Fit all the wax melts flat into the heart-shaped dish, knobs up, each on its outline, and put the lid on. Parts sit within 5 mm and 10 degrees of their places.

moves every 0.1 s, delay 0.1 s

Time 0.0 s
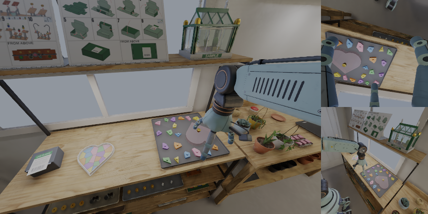C535 R547587317499600500400499506142t500418647i571541647m429541647e553510231

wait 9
R500500500500499500500t500501500i499500500m501500500
R500500500500493500500t500512500i490494500m510494500
R500499500500486499500
R500499500500478499500t500510499i491495499m509495499
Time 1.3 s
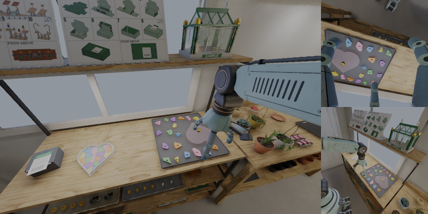C535 R547587317500600500400500495128t500428647i562536647m438536647e553510231

R500498500500473500500t500507499i491495499m509495499
R500498500499476500500t500506500i490495500m510495500
R500499500499482500500t500505500i490494500m510494500
R500500500500491500500t500506500i489494500m511494500
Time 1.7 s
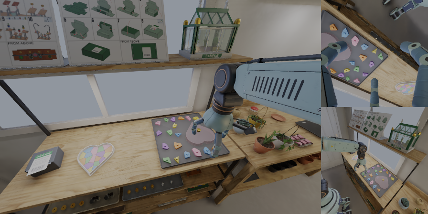C535 R547586317500600500408500461106t500436647i551530647m449530647e553510231

R500500500t500507500i490494500m510494500
R500500500500500500500t500508500i490494500m510494500
Rt500509500i490494495m510494495
Rt500509500i490494492m510494492
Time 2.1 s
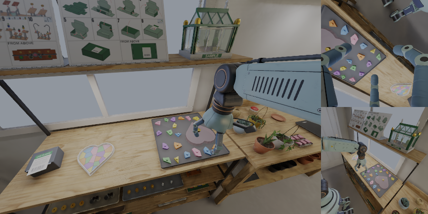C535 R547586317500600500409500459080t500446647i539523646m461523646e553510231

Rt500509500i488493487m512493487 B502500503
Rt500511495i490494490m510494490 B510500515
Rt500512492i490494494m510494494 B523499532
Rt500512489i497498498m503498498 B535499548
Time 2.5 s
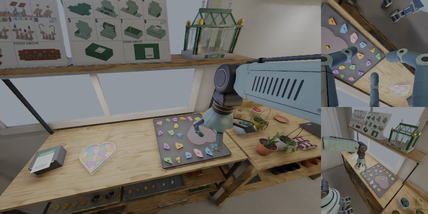C535 R547586317500600500409500459050t500460642i525515633m475515633e554510232

Rt500513491i495497500m505497500 B543500559
Rt500510494 B544501562
Rt500507497 B539500555
Rt500505499 B531500544
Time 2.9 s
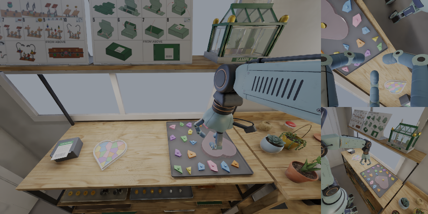C535 R547587317500600500409500459034t500473633i521512633m479512633e553510231

Rt500496502i495497497m505497497 B519500527
Rt500492502i500500499m500500499
Rt500502499i501501500m499501500
hold
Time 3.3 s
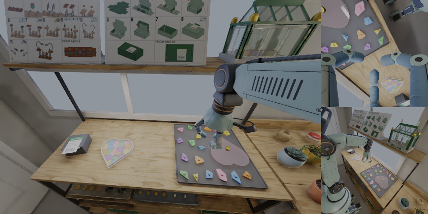C535 R547586317500600500409500459034t500470634i519511632m481511632e554510231

hold
hold
Rt500501500
hold
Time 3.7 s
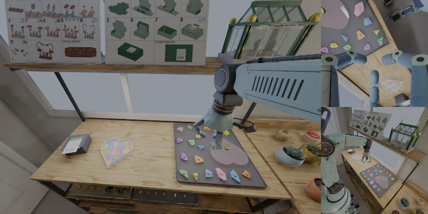C535 R547586317500600500409500459031t500476632i520512632m480512632e553510231

hold
hold
hold
R500501500
Re500494501
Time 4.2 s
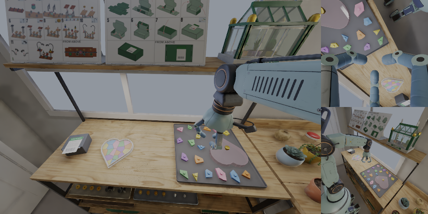C535 R547586317500600500409500459031t500476632i520512632m480512632e553510231

R500501500e500488502
Re500483503
Re500481505
Re499479505
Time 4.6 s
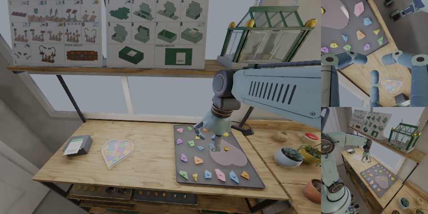C535 R547592317500600500409500459031t500476632i520512632m480512632e553509233

Re499479506
R500501500e499481506
R500500500e499484505
Re500489504
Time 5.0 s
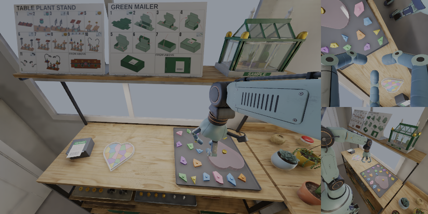C535 R547600318500600500409500459031t500476632i520512632m480512632e553509236

R500499500
R500499499
hold
hold
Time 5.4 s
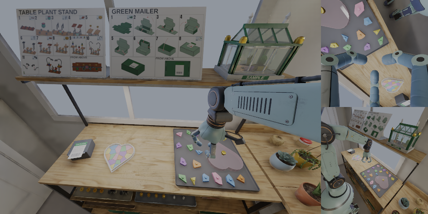C535 R547602318500600500409500459031t500476632i520512632m480512632e553510236

hold
R500500501
hold
R500502500
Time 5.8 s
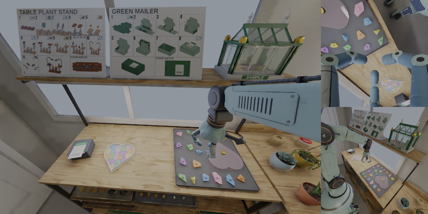C535 R547602318500600500409500459031t500476632i520512632m480512632e553510236

R500506500
R501512502
R502521505
R504534509
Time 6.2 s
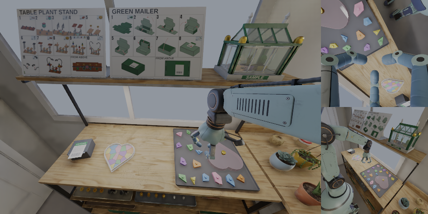C535 R548606319500600500409500459031t500476632i520512632m480512632e553510240

R506545512
R507554516
R508561517
R508562518
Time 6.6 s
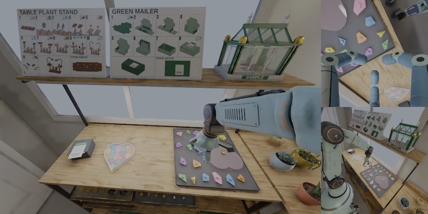C535 R550627324500600499409500459031t500476632i520512632m480512632e553514257

R508561518
R508554517
R508547517
R508536517
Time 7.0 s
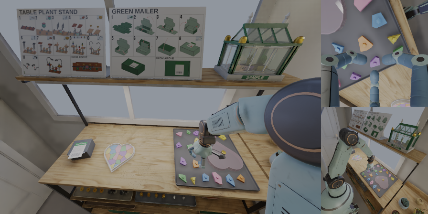C535 R554653332500600499409500459031t500476632i520512632m480512632e554524279

R508529515
R506525511
R503521507
R501514504
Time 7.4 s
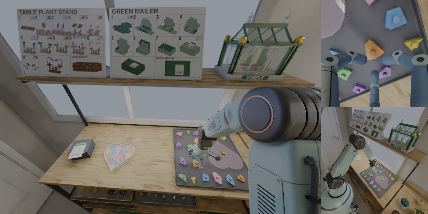C535 R556665337500600499409500459031t500476632i520512632m480512632e555531289

R501507502
hold
hold
hold
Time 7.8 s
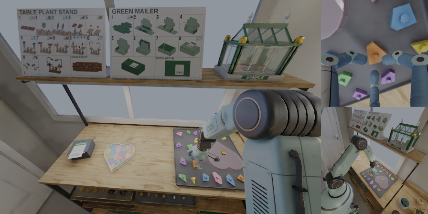C535 R557668338501600500409500459031t500476632i520512632m480512632e555533291

R500503498t500505500i496497500m504497500
R501507497
R501511498
R501512499t500503500i496498500m504498500
R500511499t500503500i496498500m504498500
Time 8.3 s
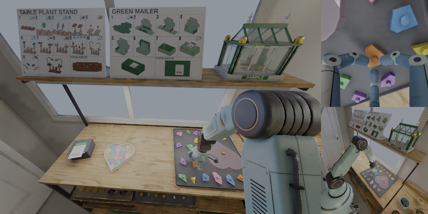C535 R557672337501600500409500459022t500481632i517509632m483509632e556535293

R500508500t500503500i496498500m504498500
R500504500t500504500i496498500m504498500
Rt500504500i496498500m504498500
R500501500500499501500t500504500i496498500m504498500
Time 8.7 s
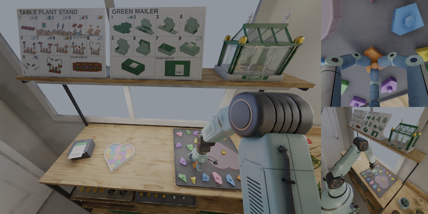C535 R557674337501600500409500459013t500485632i512507632m488507632e556536294

Rt500504500i501500500m499500500
R501501500500500500500t500501499i497498498m503498498
Rt500503497i494496495m506496495
Rt500505496i490494493m510494493
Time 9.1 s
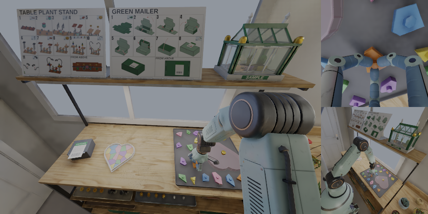C535 R557674337500600500409500459010t500487632i512507632m488507632e556536294

Ri491495494m509495494
hold
R500496500i492496495
R499489501500501500500
R494477502500504500500
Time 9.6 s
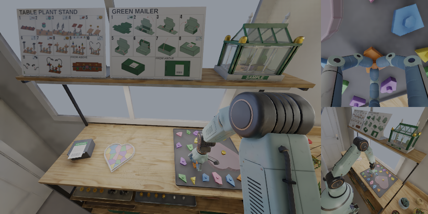C535 R557673337500600500409500459009t500488632i511506632m489506632e556535293

R486467503500509500500
R471468506500520500500
R456477510500530500500
R442487514500540500500
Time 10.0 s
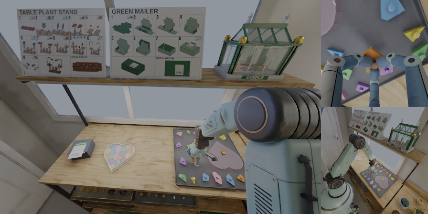C535 R548661339500600500402500480009t500488632i511506632m489506632e550529286

R433495517500547500500
R430500517500549500500
R430501517500549501500
R428501517501551501500
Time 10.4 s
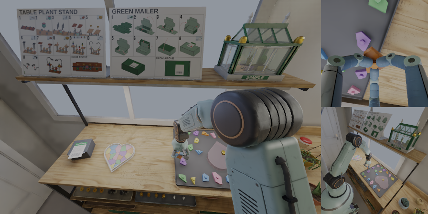C535 R519659346501600500412501547009t500488632i511506632m489506632e536534289

R428501517501551501500
R429501517501549501500
R428501518501550501500
R429500517501550501500
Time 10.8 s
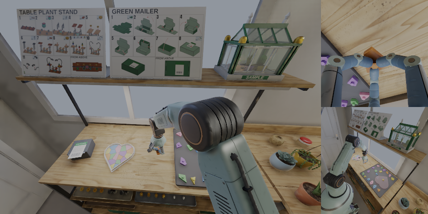C535 R487659353501600500468500595009t500488632i511506632m489506632e520544294

R429501517501550501500
R432505517501548501500
R437510516501544501500
R451516512501535501500
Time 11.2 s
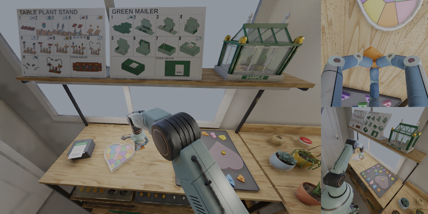C535 R457660360501600500540500592008t500488632i511506632m489506632e504563298

R466520509501525501500
R481517506500515501500
R492511503500506501500
hold
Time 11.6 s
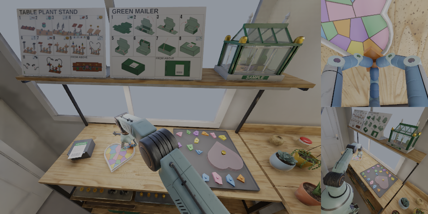C535 R444667363501600499567500574008t500488632i511506632m489506632e497577300

hold
hold
R500501499
R500502497
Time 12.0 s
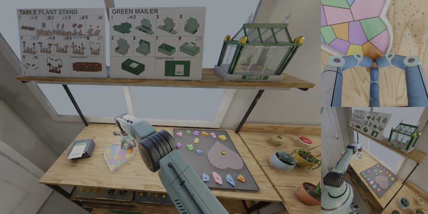C535 R444667363500600500567500574008t500488632i511506632m489506632e497577300

R500502496
R500503495i492497495m508496495
R500504496
R500504498
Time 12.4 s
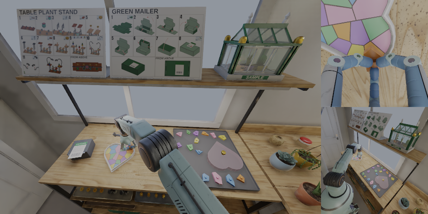C535 R444669361500600500567500574008t500488632i511506632m489506632e497576299

R499505500
R499505501
R500505500
R501505500
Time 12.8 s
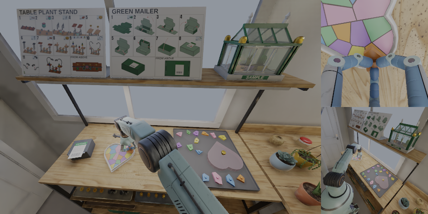C535 R443671361500600500567500574008t500488632i511506632m489506632e497577300

R500505500
R500505500
R500505500
R500505500
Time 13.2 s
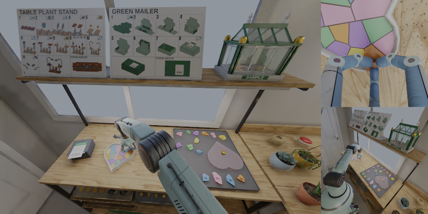C535 R443673361500600500567500574008t500488632i511506632m489506632e497578300

R500503500
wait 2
Rt500503498i495498497m506497497
R500500500t500501499i499500499m501499499
Rt500498500i501501500m499501500
Rt500496500i503502500m497502500
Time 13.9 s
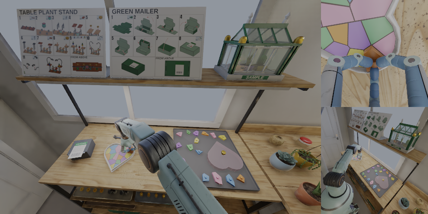C535 R443674361500600500567500574010t500487632i512506632m488507632e497579300

R501496500t500493500i506503500m494503500
R501489500500499500500t500490500i510506500m490506500
R505478502500496500500t500493501i507504501m493504501
R512471505500492500500
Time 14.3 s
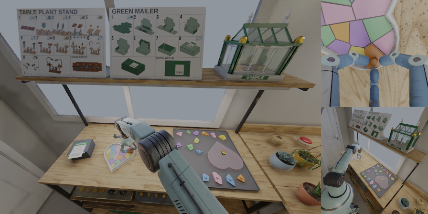C535 R444669361500600500565500576029t500477632i520511632m480511632e498575300

R526475510500482500500t500499500
R540486514500473500500
R552494519500465500500
R559498521499459500500
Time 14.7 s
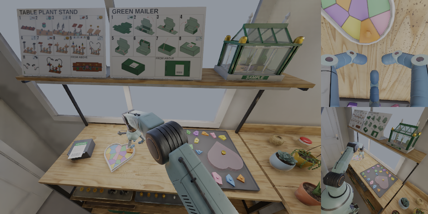C535 R460661367500600501533500595031t500476632i520511633m479512633e507565302

R564500523499456499500
R564500523500456499500
R563500523500456500500
R563500523500456500500
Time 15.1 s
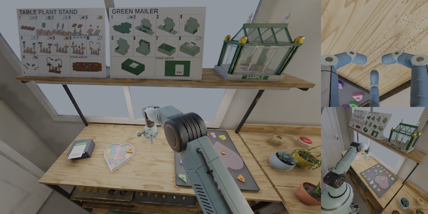C535 R488661378499600500467500595031t500476632i520511633m479512633e521560306

R564500523500456499500
R564500523500456499500
R564500524500455499500
R563500524500455500500
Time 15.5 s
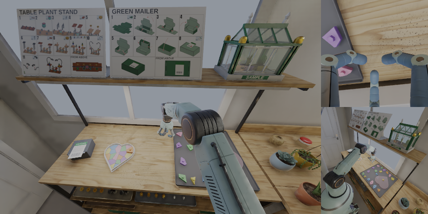C535 R516661388500600500416500554031t500476632i520511633m479512633e535562311

R563500523499455500500
R564500523500456499500
R561503522500458499500
R555505520500461500500
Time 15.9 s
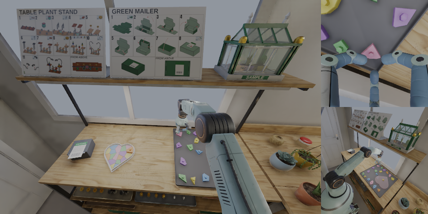C535 R543662398500600499400500492031t500476632i521511633m479512633e549570317

R545511516500468500500
R531515512501478499500
R517513507501487499500
R507508503501494500500
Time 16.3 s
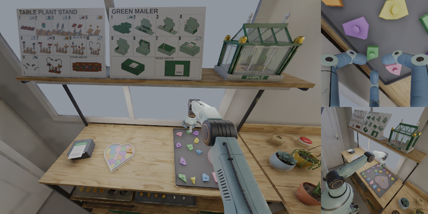C535 R558667404500600500410500457031t500476632i521511633m479512633e556581320

R501504501
hold
hold
hold
R499503500t500505500i496498500m504498500
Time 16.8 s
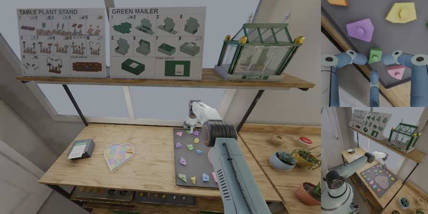C535 R558668404500600500410500456031t500476632i521511633m479512633e556582320

R498508501500499500500
R498512501t500505500i495498500m505498500
R499514500t500503500i496498500m504497500
R500512500t500503500i496498500m504497500
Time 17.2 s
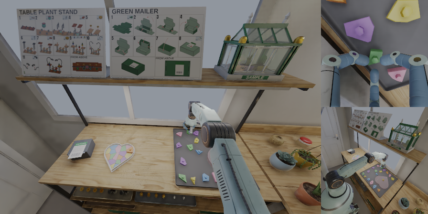C535 R558672404500600500411500455022t500481632i516510633m484510633e556585321

R500509500t500503500i496497500m504497500
R500505501500499500500t500504500i496497500m505498500
Rt500504500i496497500m505498500
Rt500504500i500501500m500501500
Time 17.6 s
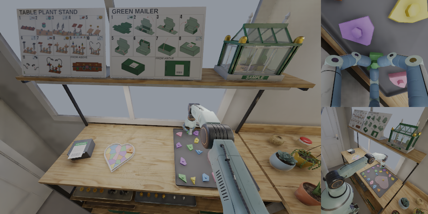C535 R558675405500600500411500454012t500485632i512506633m488506632e556587321

Rt500500499i498500499m502499499
Rt500502497i494497496m505497496
Rt500504496i491495494m509495494
Rt500505497i491495494m509495494
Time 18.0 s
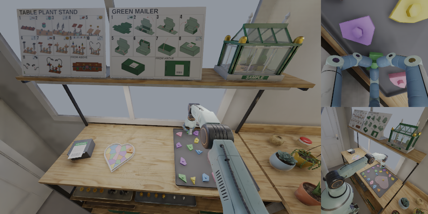C535 R558675405500600500411500454009t500486631i511506632m489506632e556587321

hold
R500500500m508496495
R500496500
R499490499500501500500
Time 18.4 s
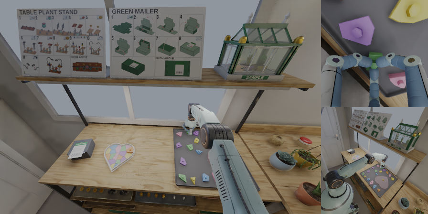C535 R558674404500600500411500455009t500486631i511506632m489505632e556586321

R495477497500503500500
R488466494500507500500
R474468487500514500500
R460476481500522500500
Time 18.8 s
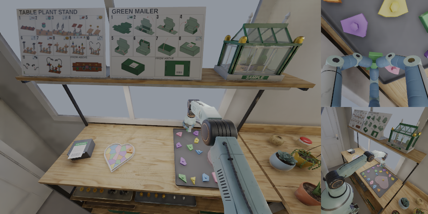C535 R552663402500600500406500465009t500486631i511506632m489505632e553574318

R447485475500529500500
R440495471499532500500
R437499470499534500500
R436500470500536500500
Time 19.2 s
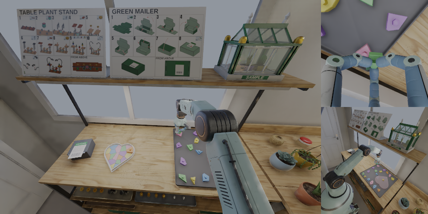C535 R527659389500600500401500512009t500486631i511506632m489505632e541560311

R436500469500536500500
R435500469500536500500
R436500470500536501500
R436500469500536501500
